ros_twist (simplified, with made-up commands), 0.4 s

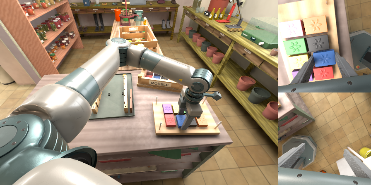R 432 -380 1031, 0 0 -100, 0 -100 0, 128. L 519 57 890, 0 0 -100, -82 -57 0, 65. Base. Head 34 45. Camera 123 44 1425, 58 40 -71, 56 -83 0

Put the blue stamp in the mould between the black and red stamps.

right_twist: {linear: {x: 0.000, y: 0.000, z: 0.000}, angular: {x: 0.00, y: 0.00, z: 0.00}}
right_gripper: {position: 0.128}
left_twist: {linear: {x: -0.002, y: 0.004, z: -0.001}, angular: {x: 0.00, y: 0.00, z: 0.00}}
left_gripper: {position: 0.061}
cmd_vel: {linear: {x: 0.000, y: 0.000}, angular: {z: 0.000}}
head: {pan: 0.00, tilt: 0.00}
